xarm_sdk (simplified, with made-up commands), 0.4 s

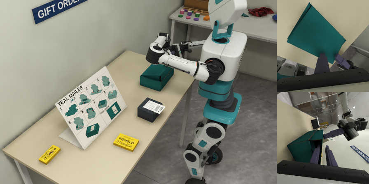R 434 -134 117, 19 98 -5, 36 -2 93, 23. L 409 -62 138, -1 -34 -94, 69 -68 24, 0. Base. Camera -133 1454 1135, 35 -70 -62, -89 -45 0
right.set_servo_cartesian([434.2, -133.7, 117.5, 93.3, -20.8, 168.1])
right.set_gripper_position(150)
left.set_servo_cartesian([409.3, -61.8, 138.1, 165.7, 14.0, 41.8])
left.set_gripper_position(0)
base.move(0.0, 0.0, 0.0)

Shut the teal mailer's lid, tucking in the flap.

right.set_servo_cartesian([423.0, -205.0, 124.1, 93.7, -22.5, 167.9])
right.set_gripper_position(335)
left.set_servo_cartesian([409.5, -61.4, 136.2, 165.6, 13.7, 41.9])
left.set_gripper_position(1)
base.move(-0.1, -0.1, 0.0)
